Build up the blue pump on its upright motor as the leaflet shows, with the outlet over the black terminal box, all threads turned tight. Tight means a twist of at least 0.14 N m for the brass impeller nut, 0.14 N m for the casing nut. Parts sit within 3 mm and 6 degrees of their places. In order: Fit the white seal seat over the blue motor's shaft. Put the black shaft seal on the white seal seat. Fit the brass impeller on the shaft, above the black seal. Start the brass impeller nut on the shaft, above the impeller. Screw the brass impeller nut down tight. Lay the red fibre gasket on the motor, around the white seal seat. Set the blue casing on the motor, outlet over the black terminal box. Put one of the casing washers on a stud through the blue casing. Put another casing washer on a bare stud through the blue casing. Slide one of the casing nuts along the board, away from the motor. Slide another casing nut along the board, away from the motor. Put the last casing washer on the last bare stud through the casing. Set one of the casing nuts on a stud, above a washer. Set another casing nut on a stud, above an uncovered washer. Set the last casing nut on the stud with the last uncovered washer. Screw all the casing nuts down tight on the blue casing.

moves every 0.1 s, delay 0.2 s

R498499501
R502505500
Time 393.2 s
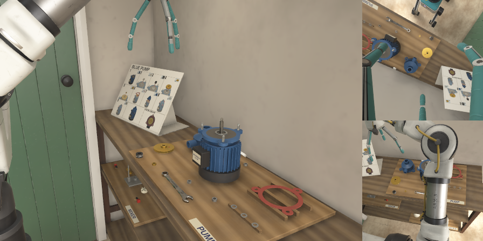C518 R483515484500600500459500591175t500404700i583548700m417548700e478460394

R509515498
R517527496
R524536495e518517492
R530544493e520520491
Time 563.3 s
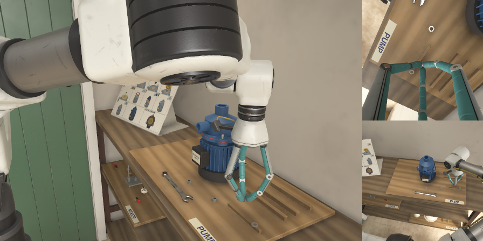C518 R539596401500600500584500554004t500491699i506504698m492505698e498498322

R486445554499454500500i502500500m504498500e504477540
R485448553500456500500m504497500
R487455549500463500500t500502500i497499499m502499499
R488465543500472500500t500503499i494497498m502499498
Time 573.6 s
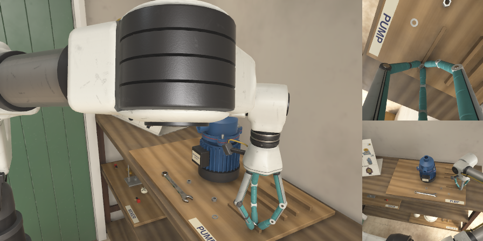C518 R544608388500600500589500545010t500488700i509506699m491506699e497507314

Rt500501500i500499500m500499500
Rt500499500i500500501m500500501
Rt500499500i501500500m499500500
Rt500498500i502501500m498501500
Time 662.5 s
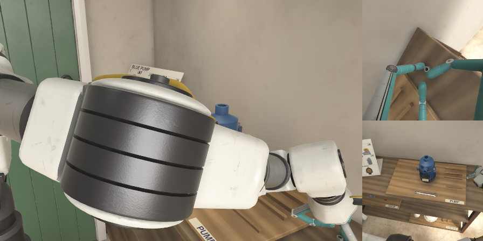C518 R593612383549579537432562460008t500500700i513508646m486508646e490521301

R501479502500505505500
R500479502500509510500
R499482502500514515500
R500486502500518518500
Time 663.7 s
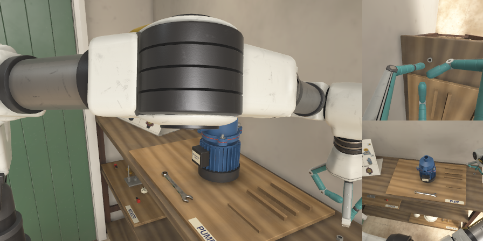C518 R592601382521596517402520505008t500500700i513508646m486508646e500510320

R498490502492523514500
R497490501492521513500
R497492500494514508500
R497495500497507504500
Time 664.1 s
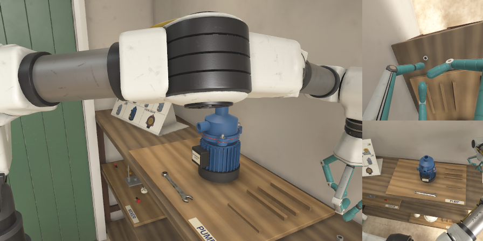C518 R591598382505600505405504532008t500500700i513508646m486508646e505509335

hold
hold
hold
Rm500500501
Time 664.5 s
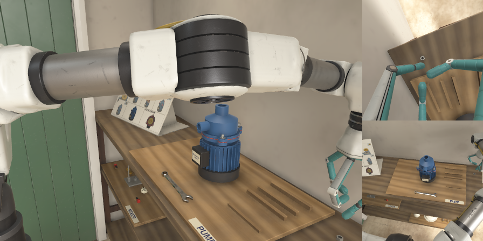C518 R590597382500600501409499541008t500500700i513508646m486508646e507509343

Rt500486504i506503514m495503515
Rt500455508i525515540m476514541
Rt500427504i552530549m449530549
Rt500427494i559534531m441534531
Rt500454492i538522510m462522510
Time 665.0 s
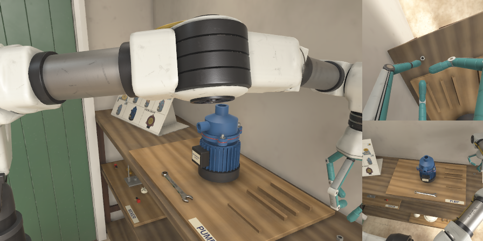C518 R590597382500600501409500541038t500478705i523513668m477513668e507509343

Rt500481495i515509500m484509500
hold
hold
R498499500t500503500i498498500m502499500
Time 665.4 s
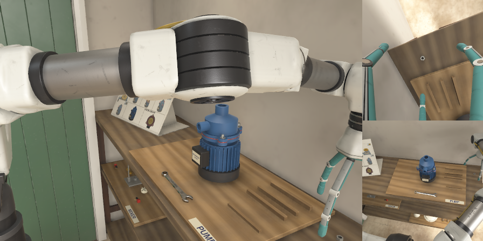C518 R590597382500600501409500541175t500404700i582548700m417547700e507509343

R498500500499500499500t500508500i493496500m507496500
Rt500511500i490494500m510494500
R498501501t500510500i490494500m510495500
R498501501t500510500i490494500m509495500
R498502501t500510500i490494500m509495500
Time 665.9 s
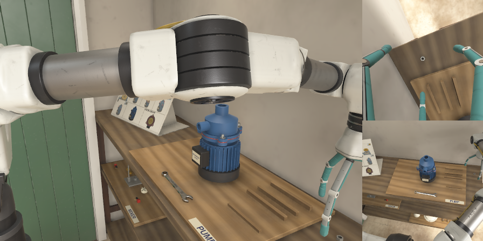C518 R591598382501600500409501541158t500414700i573542700m426542700e507509343

R498502500t500510500i490494500m509495500
R498502500t500510500i490494500m509495500
R498502500t500510500i490494500m509494500
R498502500t500510500i490494500m509494500
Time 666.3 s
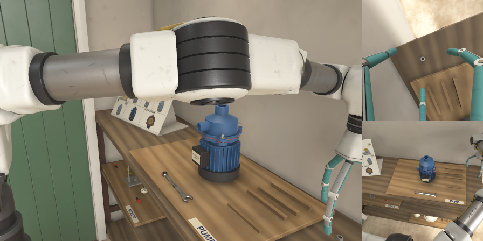C518 R590599382500600500409501541129t500428700i560534700m438536700e507510343

R498502501t500510500i490494500m510494500
R498503501t500510500i490494500m510495500
R499503501t500510500i490494500m510495500
R499504500t500511500i489494493m510494500e502505507
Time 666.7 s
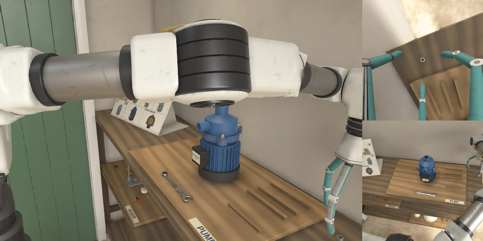C518 R590600382500600500409500541100t500442700i547526700m451528700e507510343

R498504500t500511498i489494483m510494493e502503507
R498504500t500512486i490495472m510494482
R498504500t500512475i491495477m510494471
R498504500t500512473i492495487m509495477
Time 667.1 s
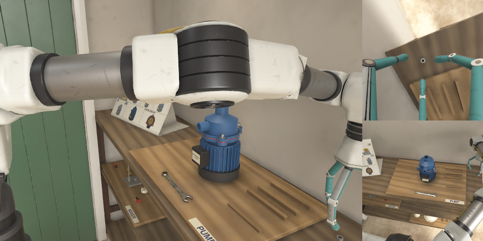C518 R591602382500600500409500541066t500457698i530517686m465520695e507511344

R498505500t500511483i492495496m509495488
R498504501t500510493i495497499m509495497
R498504501i495498500m505497499
R498503501t500505500m504497500
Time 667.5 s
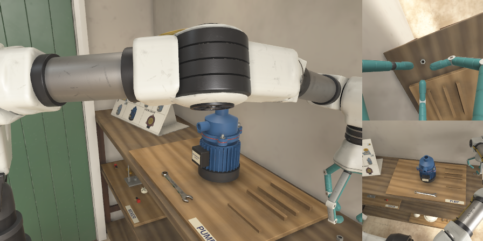C518 R591605382500600500409501541036t500474668i519511668m478512668e507512344

R498503500t500502499i498499499m503498499
R498502500t500509495i490494494m512494494
R498502500t500502499i498498499m503499499
R498502500t500507498i492495497m507496497
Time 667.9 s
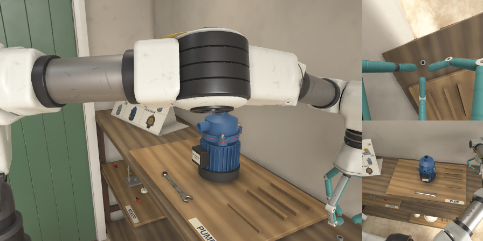C518 R591606382500600500409501541024t500481666i515509667m485508667e507513345

R498502500t500497503i505503503m494503503
R498502500i505503503
R498501501
R498501501t500499501m498501501
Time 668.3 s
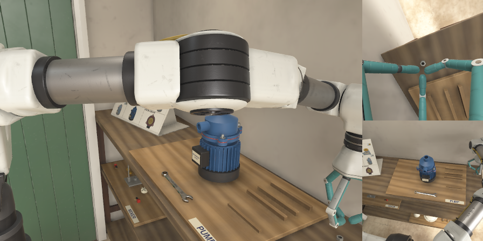C518 R591608382500600500409501541016t500484666i512507666m488507666e507514345

R498501501
hold
R498500500
hold
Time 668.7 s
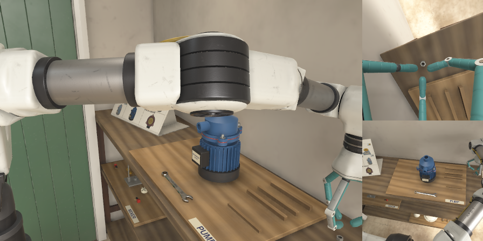C518 R591609382500600500409501541023t500482668i515509667m484509667e507514345

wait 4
R497498500
R497497500
hold
hold
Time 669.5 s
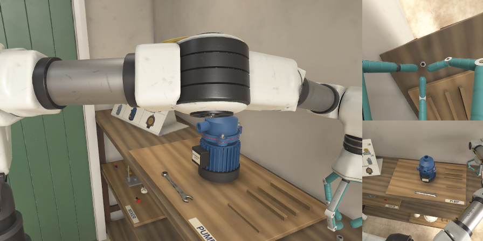C518 R591609382500600500409501541023t500482668i515509667m484509667e507514345

hold
R498503501500501501500
R498508501500502501500
R497515501500504500500
